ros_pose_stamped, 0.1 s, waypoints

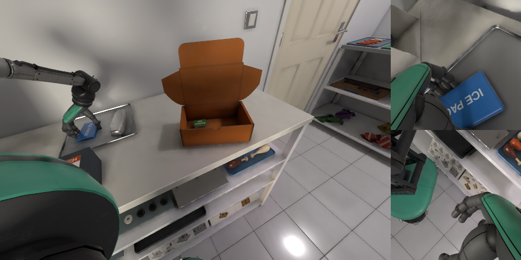R 348 -293 895, -36 -30 -88, 20 90 -39, 60, tips 15 9 124, 24 85 125, 6 85 125, -9 41 66, -22 39 59. L 283 708 918, -1 0 -100, 74 -67 -1, 74, tips 15 -2 124, 21 -86 125, 4 -95 125, -13 -88 122, -27 -82 111. Base. Head 32 33. Camera 144 46 1274, 62 44 -65, 52 -85 -8
right_pose: {position: {x: 0.3476, y: -0.2929, z: 0.8953}, orientation: {x: -0.134, y: -0.961, z: 0.178, w: 0.164}}
right_gripper: {position: 0.0601}
right_thumb: {thumb_x: 0.0152, thumb_y: 0.0094, thumb_z: 0.1244}
right_index: {index_x: 0.0235, index_y: 0.0845, index_z: 0.1253}
right_middle: {middle_x: 0.0061, middle_y: 0.0846, middle_z: 0.1253}
right_ring: {ring_x: -0.0095, ring_y: 0.0405, ring_z: 0.0660}
right_little: {little_x: -0.0215, little_y: 0.0393, little_z: 0.0592}
left_pose: {position: {x: 0.2825, y: 0.7083, z: 0.9179}, orientation: {x: -0.914, y: -0.405, z: 0.003, w: 0.002}}
left_gripper: {position: 0.0736}
left_thumb: {thumb_x: 0.0149, thumb_y: -0.0021, thumb_z: 0.1244}
left_index: {index_x: 0.0209, index_y: -0.0860, index_z: 0.1252}
left_middle: {middle_x: 0.0042, middle_y: -0.0955, middle_z: 0.1250}
left_ring: {ring_x: -0.0125, ring_y: -0.0881, ring_z: 0.1219}
left_little: {little_x: -0.0268, little_y: -0.0824, little_z: 0.1110}
base: {forward: 0.0000, left: 0.0000, turn_left: 0.000}
head: {pan: 0.550, tilt: 0.579}

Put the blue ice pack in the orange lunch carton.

right_pose: {position: {x: 0.3486, y: -0.2926, z: 0.8954}, orientation: {x: -0.135, y: -0.961, z: 0.178, w: 0.163}}
right_gripper: {position: 0.0613}
right_thumb: {thumb_x: 0.0153, thumb_y: 0.0095, thumb_z: 0.1244}
right_index: {index_x: 0.0233, index_y: 0.0852, index_z: 0.1252}
right_middle: {middle_x: 0.0061, middle_y: 0.0850, middle_z: 0.1259}
right_ring: {ring_x: -0.0095, ring_y: 0.0406, ring_z: 0.0662}
right_little: {little_x: -0.0214, little_y: 0.0393, little_z: 0.0593}
left_pose: {position: {x: 0.2826, y: 0.7074, z: 0.9145}, orientation: {x: -0.916, y: -0.401, z: 0.004, w: -0.004}}
left_gripper: {position: 0.0573}
left_thumb: {thumb_x: 0.0149, thumb_y: -0.0077, thumb_z: 0.1242}
left_index: {index_x: 0.0209, index_y: -0.0850, index_z: 0.1252}
left_middle: {middle_x: 0.0041, middle_y: -0.0952, middle_z: 0.1250}
left_ring: {ring_x: -0.0125, ring_y: -0.0830, ring_z: 0.1219}
left_little: {little_x: -0.0278, little_y: -0.0906, little_z: 0.1089}
head: {pan: 0.548, tilt: 0.581}
